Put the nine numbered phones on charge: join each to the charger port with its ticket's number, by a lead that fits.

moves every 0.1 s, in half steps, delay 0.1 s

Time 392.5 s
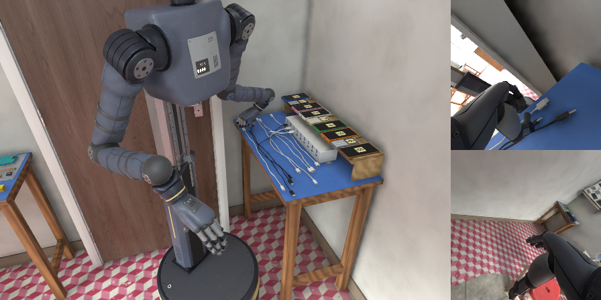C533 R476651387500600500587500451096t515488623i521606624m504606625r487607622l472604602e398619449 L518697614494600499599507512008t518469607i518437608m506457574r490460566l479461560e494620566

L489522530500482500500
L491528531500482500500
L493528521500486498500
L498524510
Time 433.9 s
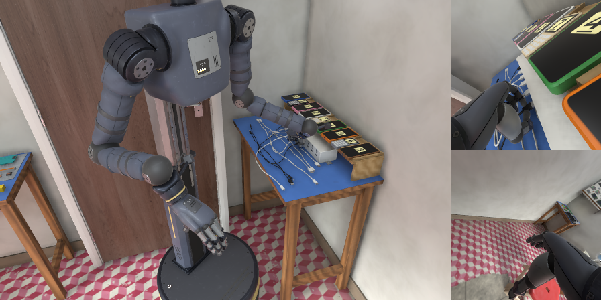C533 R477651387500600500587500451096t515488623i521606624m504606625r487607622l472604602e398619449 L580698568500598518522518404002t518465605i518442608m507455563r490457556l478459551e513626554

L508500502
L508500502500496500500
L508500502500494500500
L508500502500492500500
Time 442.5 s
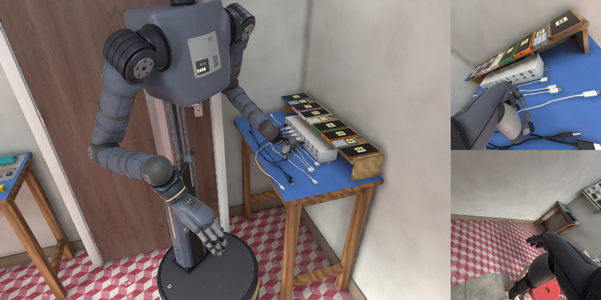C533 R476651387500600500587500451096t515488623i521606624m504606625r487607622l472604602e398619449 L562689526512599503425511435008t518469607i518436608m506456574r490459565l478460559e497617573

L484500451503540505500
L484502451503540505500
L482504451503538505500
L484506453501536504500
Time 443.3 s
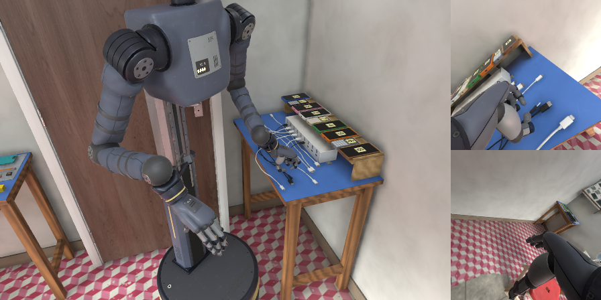C533 R477651387500600500587500451096t515488623i521606624m504606625r487607622l472604602e398619449 L556694508507600502402507481008t518469607i518436608m506456574r490459566l478460559e505617574

L500516498e507502497
L500508502
hold
hold
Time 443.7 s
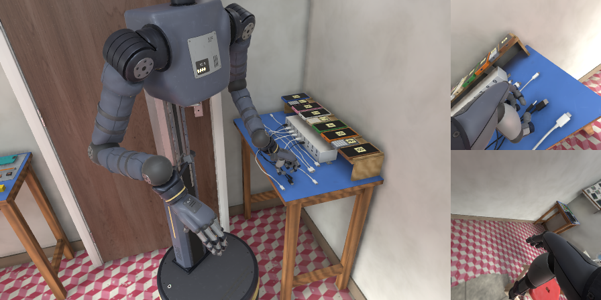C533 R476651387500600500587500451096t515488623i521606624m504606625r487607622l472604602e398619449 L556697508507600502402507481008t518469607i518436608m506456574r490459566l478460559e506617574

hold
L506508483
L512518466498502500500
L514522462
L510524472
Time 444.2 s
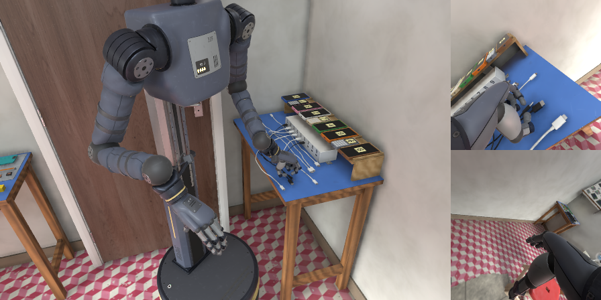C533 R476651387500600500587500451096t515488623i521606624m504606625r487607622l472604602e398619449 L557699504507600501402507482008t518469607i518436608m506456574r490459566l478460559e507620569

L505524485
L501520494
L498512502
L493504503
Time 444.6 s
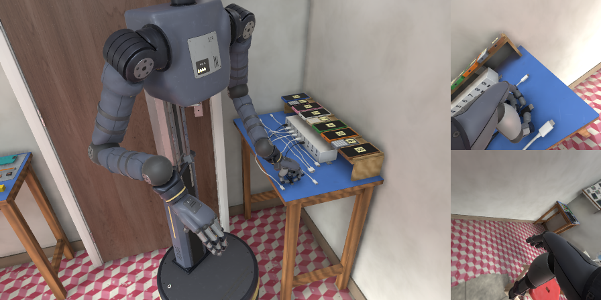C533 R477651387500600500587500451096t515488623i521606624m504606625r487607622l472604602e398619449 L559704501507600501402507482008t518469607i518436608m506456574r490459566l478460559e507622565

L492502508
L493502513
L497504512
hold
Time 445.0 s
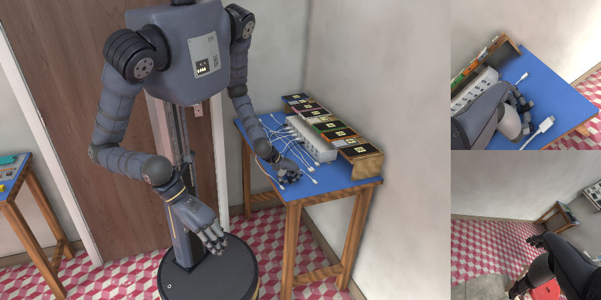C533 R476651387500600500587500451096t515488623i521606624m504606625r487607622l472604602e398619449 L557704502507600501402507482007t518469606i518436608m506456574r490459566l478460559e506621566

L502504502
Lt499501501
hold
Lt499502501
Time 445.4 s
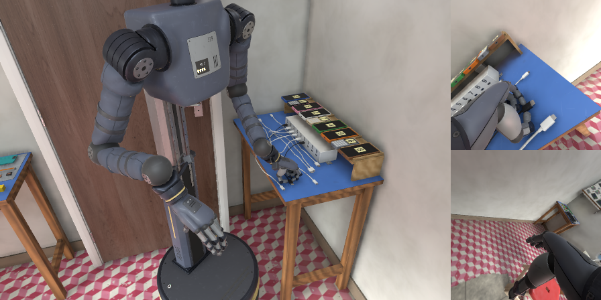C533 R476651387500600500587500451096t515488623i521606624m504606625r487607622l472604602e398619449 L557704503507600500402507482007t518468606i518437608m506456574r490459566l478460559e506621567

hold
hold
Lt500497501i501505500
Lt500496501
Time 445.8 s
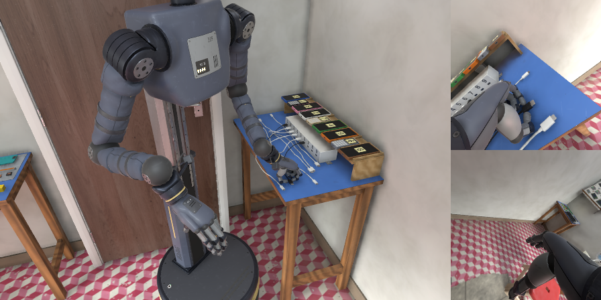C533 R476651387500600500587500451096t515488623i521606624m504606625r487607622l472604602e398619449 L557704503507600500402507482008t518469606i518437608m506456574r490459566l478460559e506621567

Li501505500
L502504502t500501500i500501499
Lt500499499i500504498m500500499r500500499
Lt500496498i501506497m500500497r500500497l501500497
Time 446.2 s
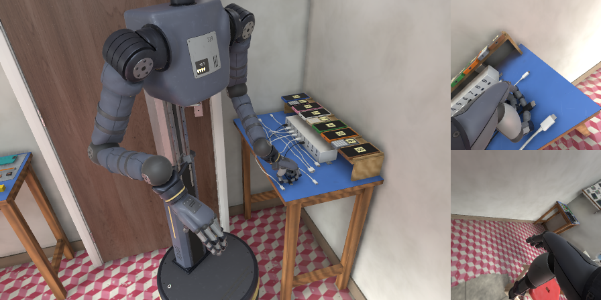C533 R476651387500600500587500451096t515488623i521606624m504606625r487607622l472604602e398619449 L557704503507600500402507482004t518467606i519440608m506456574r490459566l478460559e506621567

Lt500494498i501507497
Lm500500497r500500497
Lt500493497i501508496m500500497r500500497l501499498
Lm500500497l501499498
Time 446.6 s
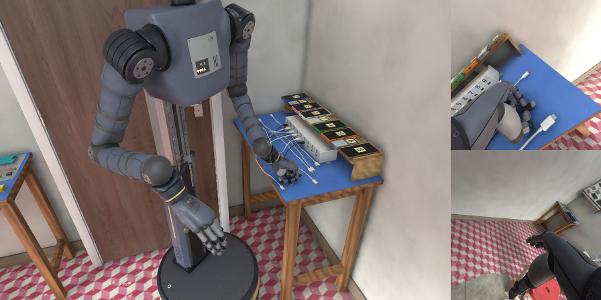C533 R476651387500600500587500451096t515488623i521606624m504606625r487607622l472604602e398619449 L557704503507600500402507482003t518466605i518441608m506456571r490459562l479460556e506621567

Lm500500497r500500497l500500498
L502496502t501490495i502511494m500500497l500500498
L502482502t501485493i503515492m500500497r500499497l500500498
L505464503500492500500t501485492i503515491m500500497l500499498e502496511
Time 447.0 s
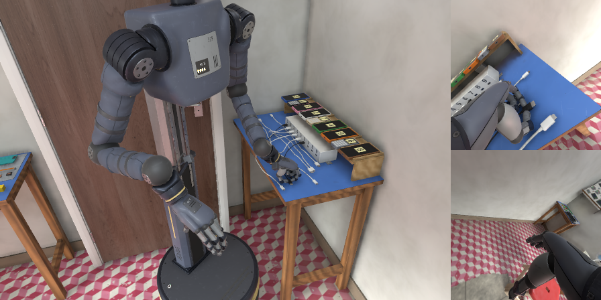C533 R476651387500600500587500451096t515488623i521606624m504606625r487607622l472604602e398619449 L557704503507600501402507482003t518466606i518441608m507456567r490460559l479460553e506621568

L507448508500478498500t501484492i503516491m500500497e491498502
L508438510501468496500t502484491i503516490m500499498r499499499l500499499e481502492
L508434510501462496500e477506485
L515436516501462496500
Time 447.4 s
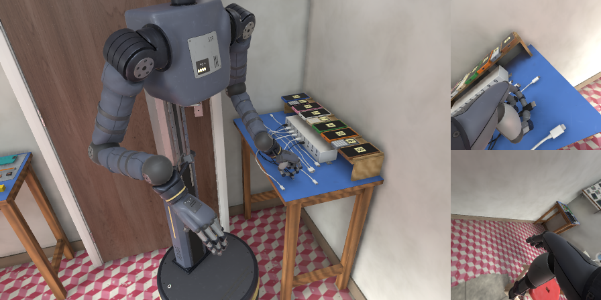C533 R477651387500600500587500451096t515488623i521606624m504606625r487607622l472604602e398619449 L559692505508600502407508465002t518465606i519442608m507455563r490458557l478459552e503621567

L521442523501462496500r500499499
L530454533501462496500
L538466541501462496500
L541480546503462497500
